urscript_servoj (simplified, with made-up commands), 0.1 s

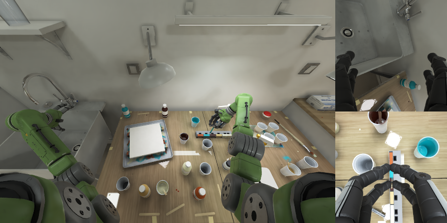R joints 25 23 54 16 71 -131 26, 574 -323 175, -1 42 -91, 100 0 -1, 0, tips 18 -8 146, 18 5 146, -18 8 147, -18 -6 147. L joints 50 1 66 51 45 -92 149, 536 625 310, 64 30 -71, 77 -29 57, 126, tips 18 74 147, 18 -74 147, -18 -74 147, -18 74 147. Torso joints 740. Base. Head 0 48. Camera 113 1 835, 67 0 -74, 0 -100 0
right: servoj([0.4374, 0.4096, 0.9438, 0.2834, 1.2350, -2.2932, 0.4602])
right: rq_move(255)
right: set_thumb([0.018, -0.008, 0.146])
right: set_index([0.018, 0.005, 0.146])
right: set_middle([-0.018, 0.008, 0.147])
right: set_ring([-0.018, -0.006, 0.147])
left: servoj([0.8746, 0.0194, 1.1536, 0.8953, 0.7859, -1.6029, 2.5993])
left: rq_move(0)
left: set_thumb([0.018, 0.074, 0.147])
left: set_index([0.018, -0.074, 0.147])
left: set_middle([-0.018, -0.074, 0.147])
left: set_ring([-0.018, 0.074, 0.147])
set_torso([0.740])
set_base([0.000, 0.000, 0.0000])
set_head([-0.0009, 0.8378])

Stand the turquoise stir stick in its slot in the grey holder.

right: servoj([0.3951, 0.4170, 0.9102, 0.2970, 1.2019, -2.2422, 0.4613])
right: set_thumb([0.018, -0.005, 0.145])
right: set_index([0.018, 0.002, 0.144])
right: set_middle([-0.018, 0.003, 0.145])
right: set_ring([-0.018, -0.001, 0.145])
left: servoj([0.8750, 0.0182, 1.1553, 0.8969, 0.7872, -1.6043, 2.6003])
set_base([0.000, 0.000, 0.0001])
